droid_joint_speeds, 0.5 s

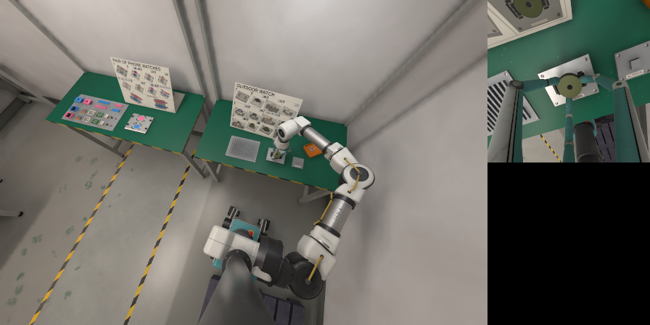R joints 101 22 -109 75 -82 74 7, 611 -29 784, 0 0 -100, -71 -71 0, 45, tips 0 -27 199, 27 16 199, -24 15 199. Torso joints 266. Camera 128 14 1764, 34 13 -93, 35 -94 0

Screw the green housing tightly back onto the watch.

[0.07, -0.01, -0.11, 0.01, 0.08, -0.08, 1.97, 0.83, 0.002, 0.000, 0.000, -0.002, 0.002, 0.000, 0.000, 0.000, 0.000, 0.000]
